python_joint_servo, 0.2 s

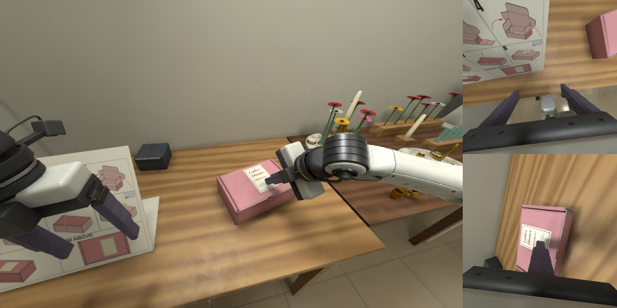R joints 68 62 -67 133 -123 77 143, 470 -190 113, 55 17 -82, -78 -24 -58, 0. L joints 107 62 -85 131 -69 95 76, 321 212 181, 1 -9 -100, 8 -99 9, 110. Torso joints 307. Camera 155 -13 488, 78 -12 -62, -16 -99 0
right.servo_j([1.178, 1.075, -1.162, 2.329, -2.148, 1.352, 2.493])
right.gripper.move(0.000)
left.servo_j([1.869, 1.089, -1.477, 2.289, -1.208, 1.657, 1.324])
left.gripper.move(0.110)
torso.move(0.307)

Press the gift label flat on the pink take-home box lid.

right.servo_j([1.149, 1.031, -1.188, 2.283, -2.206, 1.343, 2.496])
left.servo_j([1.869, 1.090, -1.477, 2.291, -1.207, 1.657, 1.324])
